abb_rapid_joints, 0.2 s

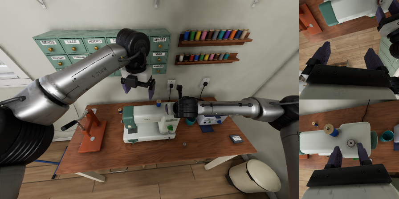R joints 99 57 -103 123 50 -71 -97, 545 -260 336, 66 -5 -75, -12 -99 -4, 44. L joints 107 -1 -81 65 -78 103 30, 544 -85 510, 2 -3 -100, -62 -78 1, 94. Torso joints 622. Base. Camera 237 -26 773, 67 -23 -71, -32 -95 0
T_ROB_R: MoveAbsJ [99.0,57.0,-103.3,122.9,50.3,-71.0,-97.2], vmax, fine, tool0;
T_ROB_R: g_MoveTo 44.0;
T_ROB_L: MoveAbsJ [106.8,-0.5,-80.9,65.0,-78.5,102.8,29.8], vmax, fine, tool0;
T_ROB_L: g_MoveTo 94.0;
Set_torso [621.5];
Set_base [0.0,0.0,0.0];

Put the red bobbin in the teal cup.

T_ROB_R: MoveAbsJ [98.0,55.3,-104.2,117.2,51.5,-67.5,-104.0], vmax, fine, tool0;
T_ROB_L: MoveAbsJ [106.8,-0.5,-80.9,65.1,-78.4,102.8,29.8], vmax, fine, tool0;
Set_base [0.0,0.1,0.0];
